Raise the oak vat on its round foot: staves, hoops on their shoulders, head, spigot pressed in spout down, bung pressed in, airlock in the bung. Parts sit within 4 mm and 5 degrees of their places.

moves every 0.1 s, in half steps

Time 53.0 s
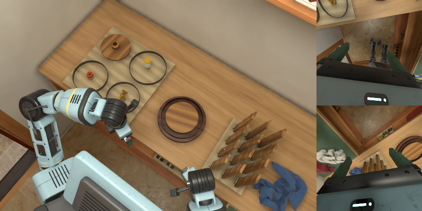C568 R534778279500600500446500584110e540759210 L467770332499600500554500416110e394737347

hold
R500494500 L500494500e495490494
R499480498e496482498 L499482498e490468483
R498464497502500499500e493464498 L498466497502500499500e485448473
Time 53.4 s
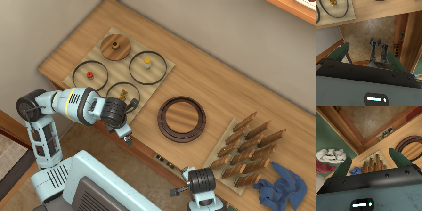C568 R533775279500600501446500584110e540757210 L466767332499600500554500416110e394734345

R496450498e489454498 L498452497e486438471
R499444498e487452502 L496444498e490436473
R498446501500500497500e486452501 L497446500500500497500e491440477
R498454501e487456500 L500454500e491444482
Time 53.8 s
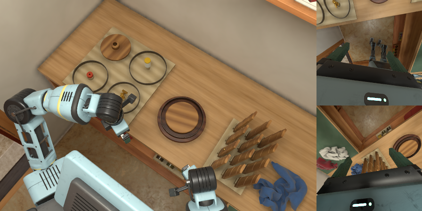C568 R533763278502600501446500584110e537746210 L466755331501600500554500416110e391721339

R499460498e489458498 L500460500e494446485
R499458498e488456497 L500458500e495444484
R500458500e485456496 L499458498e494444482
R500460500e483458497 L499460498e496444481
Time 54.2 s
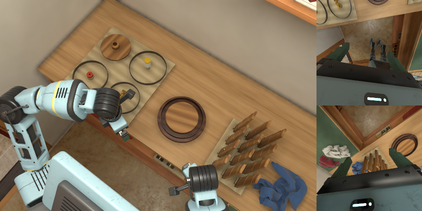C568 R533754278502600501446500584110e534737209 L465746331501600501554500416110e389709335

R500464500e482462499 L501464502e498446484
R504474502e480466500 L504472502498500501500e501448484
R505492504500500503500e483476500 L505488504e504458489
R506508505498500504500 L508504504500500503500
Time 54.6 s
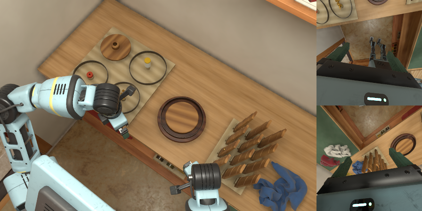C568 R533749279501600501446500584110e530730209 L466741331500600500554500416110e389698332

R505508504 L505506504
hold
hold
hold
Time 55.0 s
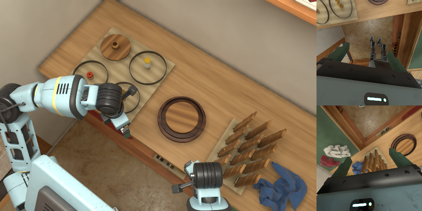C568 R534750279500600500446500584110e530730210 L467742332499600500554500416110e390698332

B501501501
B508503508
B520507518
B532512530
